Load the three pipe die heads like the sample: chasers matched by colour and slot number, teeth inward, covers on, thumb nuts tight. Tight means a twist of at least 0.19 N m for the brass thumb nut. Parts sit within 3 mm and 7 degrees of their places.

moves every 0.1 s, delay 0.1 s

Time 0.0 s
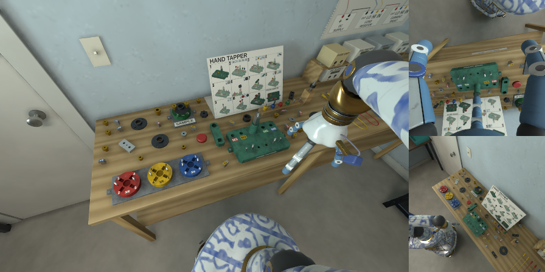C552 R567603313499600499407499536142t500418647i571541647m429541647e543529236 E521552

hold
B500501501
B500505505
B500511510
B500517515
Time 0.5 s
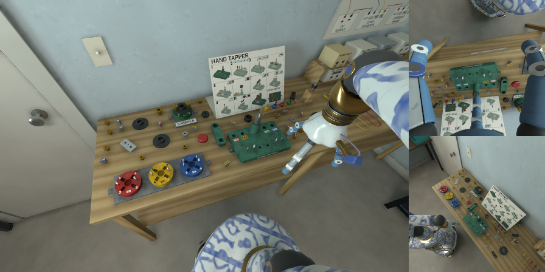C552 R567603313499600500407499536142t500418647i571541647m429541647e544529236 E521552

B500522520
B499527525
B499532529
B499537533
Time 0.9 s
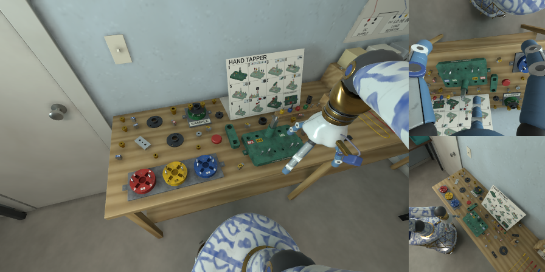C552 R567603313499600499407499536142t500418647i571541647m429541647e545529235 E521552

B499540537
B499544540
B499547543
B498550546
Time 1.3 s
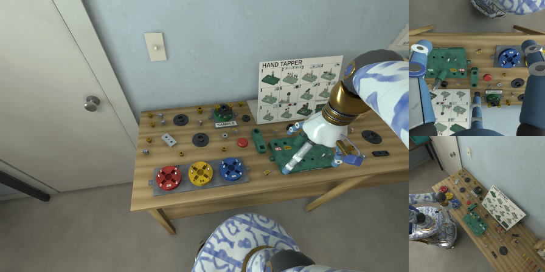C552 R567603313499600500407499536142t500418647i571541647m429541647e546529235 E521552

B498551547
B498553548
B498554549
B498554549
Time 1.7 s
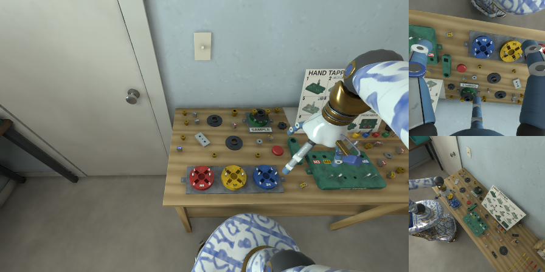C552 R567603313499600499407499536142t500418647i571541647m429541647e546529235 E521552

B498553549
B498552548
B498551546
B498549544
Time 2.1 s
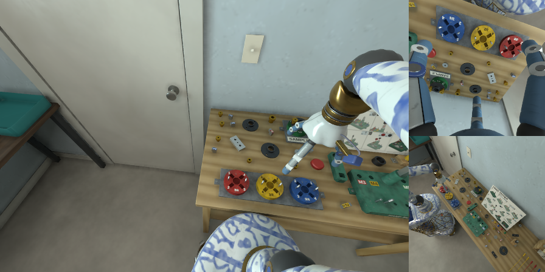C552 R567603313499600499407499536142t500418647i571541647m429541647e543529236 E521552

B498546542
B499542539
B499538535
B499534531
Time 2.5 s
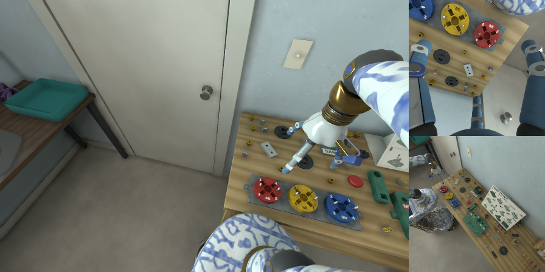C552 R568603313499600499407500536142t500418647i571541647m429541647e546529235 E521552

B499530527
B500525523
B500519518
B500513512
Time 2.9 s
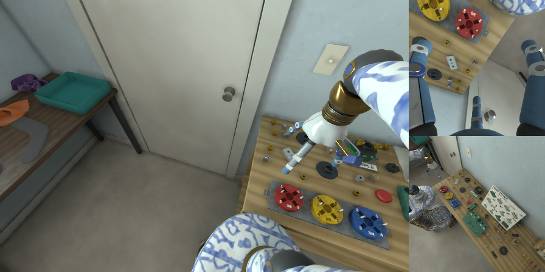C552 R568603313499600499407500536142t500418647i571541647m429541647e545529236 E521552

B500508507
hold
hold
hold
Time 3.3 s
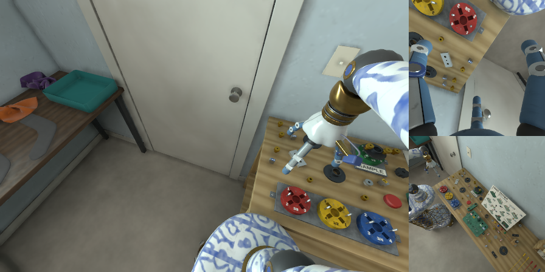C552 R568603313499600499407500536142t500418647i571541647m429541647e544529236 E521552

hold
hold
R501500500
R504501501499502499500
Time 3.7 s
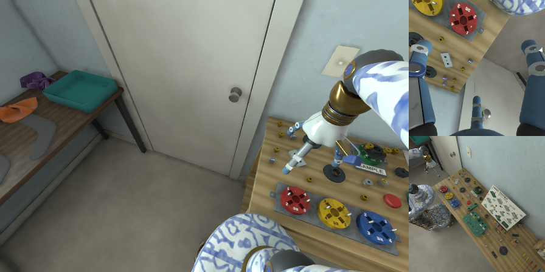C552 R567603313499600499407499536142t500418647i571541647m429541647e543529236 E521552

R509502502498504498500
R515504503497506497500
R520506503496509496500
R526507503495512495500
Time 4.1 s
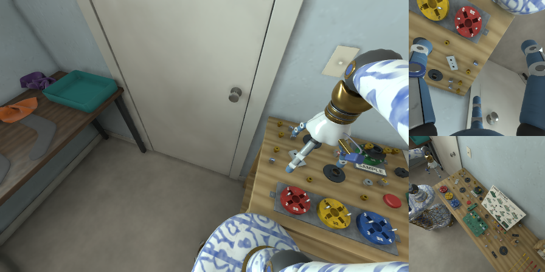C552 R571604313502600497409503541142t500418647i571541647m429541647e544529239 E521552

R532509503495514494500
R538511502494515494500
R543513501494517494500
R547515499494519494500e523505526
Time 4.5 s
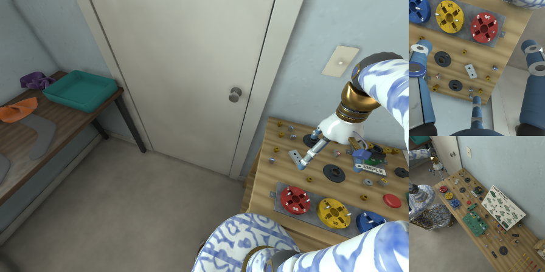C552 R587608314508599486421515559142t500418647i571541647m429541647e547529249 E521552

R551517495495520494500e533507521
R559520490496523495500e543509518
R561522486497523497500e546511512
R558521482498523497500e546514504
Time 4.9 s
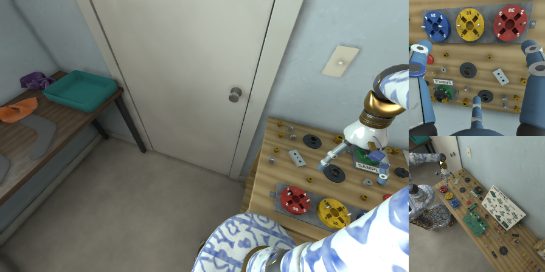C552 R609616312508597476443524579142t500418647i571541647m429541647e560532259 E521552

R558520477500524497500e548516494
R559520472502525497500e548517485
R557519467504525497500e546518476
R554517462506525497500e542519468
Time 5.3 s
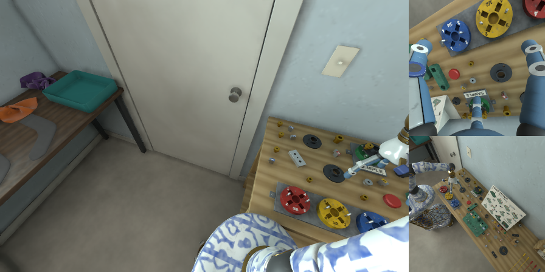C552 R634625302502597474476525594142t500418647i571541647m429541647e581539258 E521552

R552515458507525497500e536520462
R548512455507525497500e531521459
R543509454507524497500e524521457
R538507454508523497500e518519457
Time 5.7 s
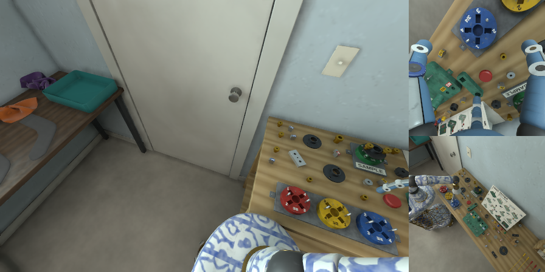C552 R655631284497599484513516598142t500418647i571541647m429541647e597548243 E521552

R533505455508522497500e512517459
R528503457507520497500e507516462
R522502462505517497500e504514467
R517501468504513497500e501511473
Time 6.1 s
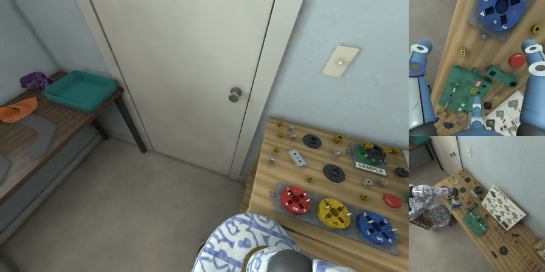C552 R668633268497600494540506591142t500418647i571541647m429541647e603555226 E521552

R512500476503510498500e500508480
R507500484502507499500e499505488
R503500493e499502495
hold
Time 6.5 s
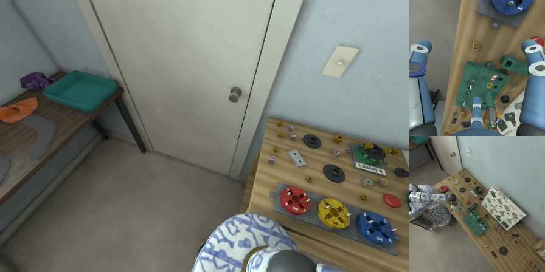C552 R673633258500600500555500584142t500418647i571541647m429541647e604559217 E521552

hold
hold
R500502500
R500517501t500506500i495497500m505497500
R500532501t500512500i490494500m510494500
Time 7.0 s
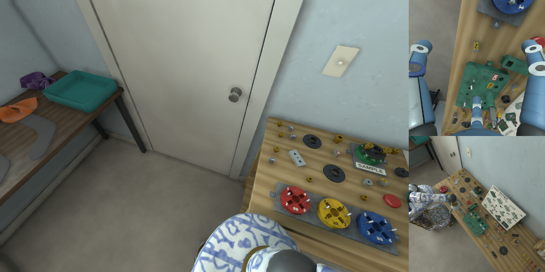C552 R674633257500600500555500584142t500418647i571541647m429541647e604560216 E521552

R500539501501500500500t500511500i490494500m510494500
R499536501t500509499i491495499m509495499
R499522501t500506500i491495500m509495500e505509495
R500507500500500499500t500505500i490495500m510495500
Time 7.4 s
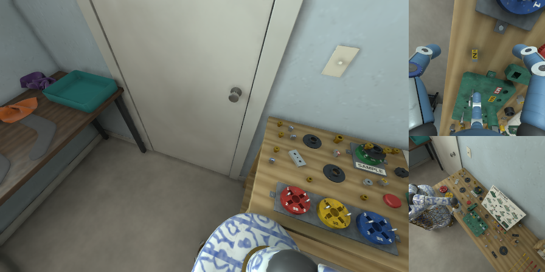C552 R673648258499600500555500584122t500431647i560534647m440534647e607564215 E521552

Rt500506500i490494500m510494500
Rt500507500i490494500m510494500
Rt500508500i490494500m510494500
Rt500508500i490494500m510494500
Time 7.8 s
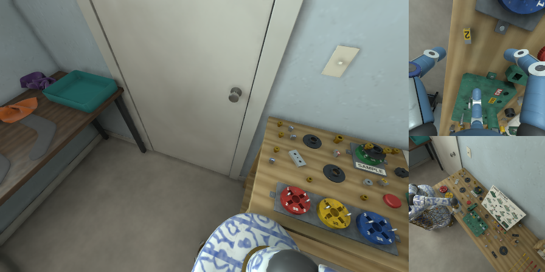C552 R673650258500600500555499584099t500438647i548528647m452528647e608565214 E521552

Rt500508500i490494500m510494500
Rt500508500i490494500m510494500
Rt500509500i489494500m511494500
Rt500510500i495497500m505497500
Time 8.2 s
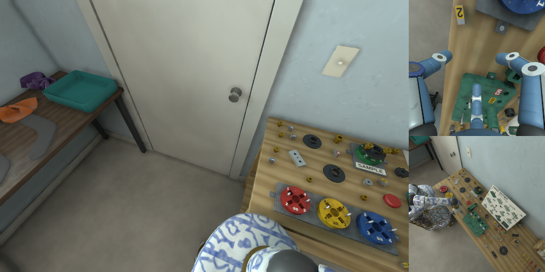C552 R673650258500600500555499584072t500449647i535520647m465520647e608565214 E521552

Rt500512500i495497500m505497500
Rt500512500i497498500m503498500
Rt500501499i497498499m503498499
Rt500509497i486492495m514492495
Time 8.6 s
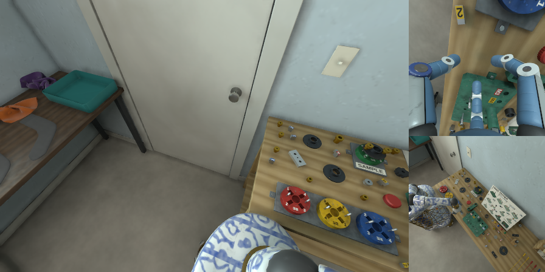C552 R673650258500600500555499584055t500461647i530517647m470517647e607565214 E521552

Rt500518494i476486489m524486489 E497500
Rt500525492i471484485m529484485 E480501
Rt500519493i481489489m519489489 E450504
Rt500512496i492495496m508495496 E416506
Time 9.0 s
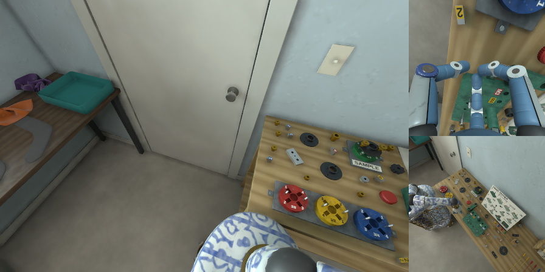C552 R673650261500600500553499585012t500479641i509505638m491505638e608565216 E520552

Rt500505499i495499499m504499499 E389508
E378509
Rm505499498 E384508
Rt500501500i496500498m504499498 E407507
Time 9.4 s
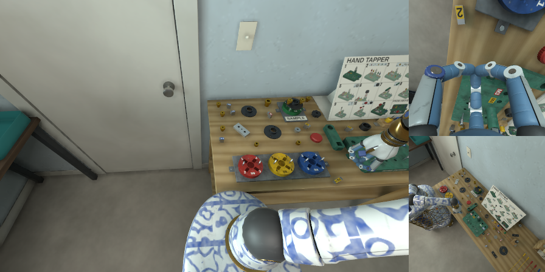C554 R639649338500600501509499600000t500488639i506501637m494501637e601564268 E493554

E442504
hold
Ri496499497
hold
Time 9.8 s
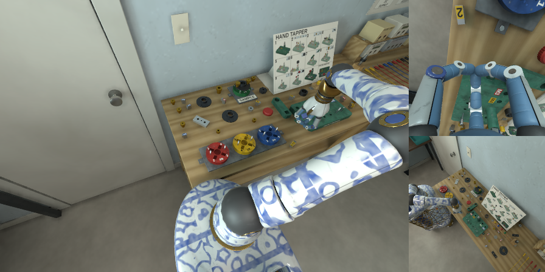C555 R607649370500600501483499599000t500488640i506501637m494501637e588564293 E479555

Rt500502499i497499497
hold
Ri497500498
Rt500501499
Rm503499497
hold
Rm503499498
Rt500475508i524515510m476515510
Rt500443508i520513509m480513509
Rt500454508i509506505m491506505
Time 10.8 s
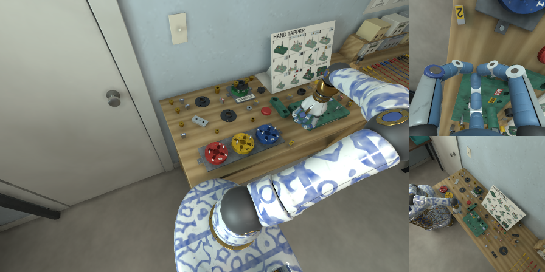C555 R605649371500600501482499598006t500485641i509503638m491503638e587564294 E478555

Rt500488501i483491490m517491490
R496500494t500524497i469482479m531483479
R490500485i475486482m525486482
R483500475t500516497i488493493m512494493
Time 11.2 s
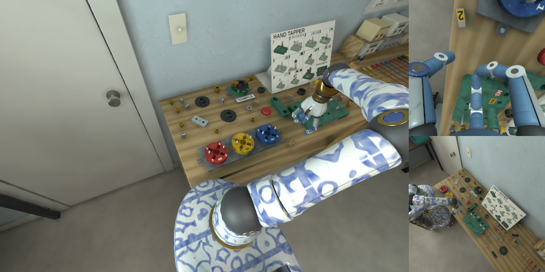C555 R604649369500600501482499598019t500459648i505500634m495500634e587563293 E478555

R477499468t500477499i524518513m476518513
R476499467t500479500m475519513
R481500473t500488500m477516510e491486479
R488500484t500491499m489507503
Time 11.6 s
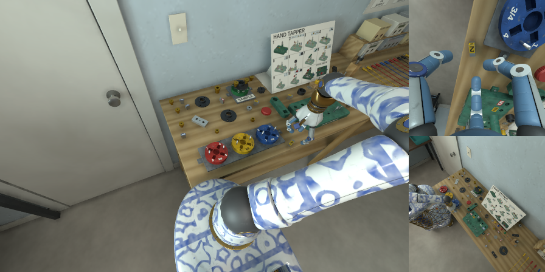C555 R595649356501600501483499598054t500447647i523512645m477512645e582554283 E478555

R495500493499500501500t500491500
R499500499t500493500i501501500
Rt500501500
Rt500509500m501500500
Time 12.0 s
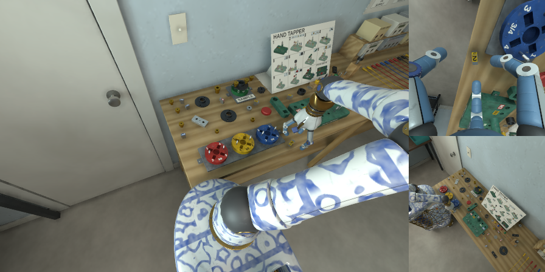C555 R593649353500600500483500598068t500440647i529516647m471516646e581552280 E478555

Rt500513500i499500500
Rt500512500
Rt500512500
Rt500512500
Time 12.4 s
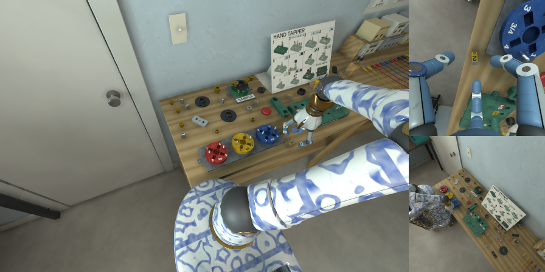C555 R593649353500600500483500598058t500454647i528516647m472516646e581552280 E478555

Rt500512500
Rt500511497i486492495m514492495
R500500500t500520492i472484486m528484486
R502505500500498500500t500501500i501500500m499501500
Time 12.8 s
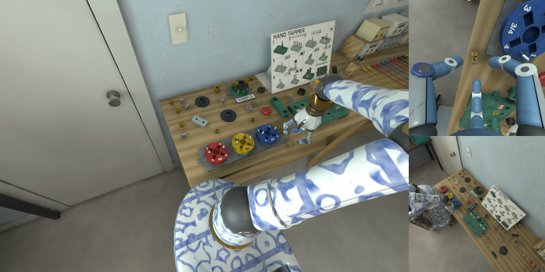C555 R593649353500600500483500598046t500466646i526515646m474515646e581552280 E478555

R504512499500496500500i511507504m489507504
R504516499500496500500
R503517500500496500500m491505503
R501516500
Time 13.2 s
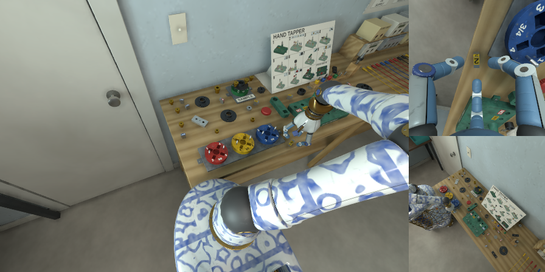C555 R595654353499600500478500597045t500468646i526515646m474515646e583555281 E478555

R501515500
R500512500
R500509500
R500505499
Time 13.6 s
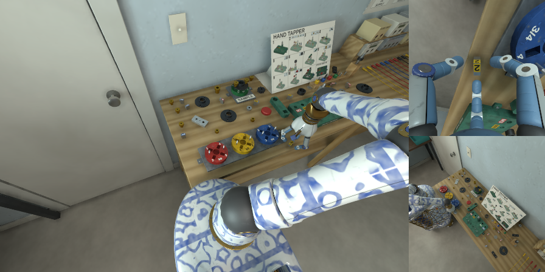C555 R595660353499600500476500597048t500467646i527516646m472516646e585557282 E478555

hold
R500500500
hold
Rt500504500i495497500
Rt500513501i492495502
Rt500514501
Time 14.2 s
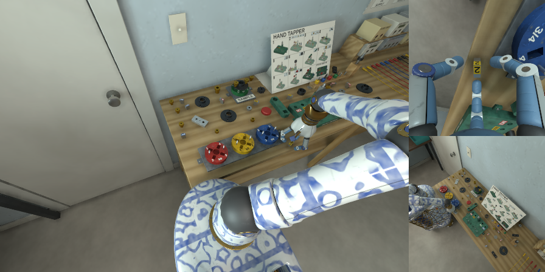C555 R595661353500600500476500597048t500467646i527516646m472516646e586558283 E478555

Rt500515500i491494501
Ri490494498
Ri492495498
hold
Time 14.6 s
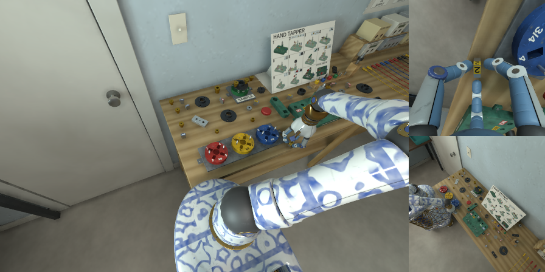C555 R595661353500600500476500597031t500483647i518511648m472516646e586558283 E478555

Ri497498499
Rt500502499i495497499
Ri494497499
Rt500503498i493496498
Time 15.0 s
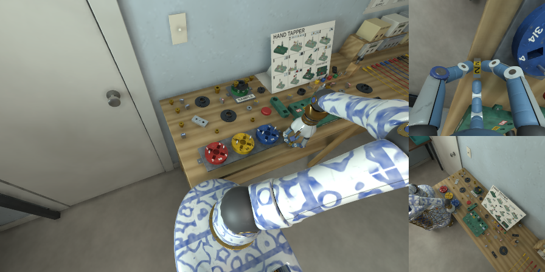C555 R595661353500600500476500597025t500486647i513508647m472516646e586558283 E478555

Ri493495497
Rt500504498
R500499500
R500488500e498497496
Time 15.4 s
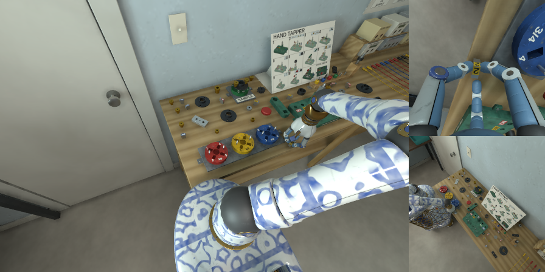C555 R595661353500600500476500597023t500486647i510508647m472516646e586558283 E478555

R499474500e493491492
R496462500500505500500e486483492
R491456501500512500500e480478493
R482463502500524500500e474476498
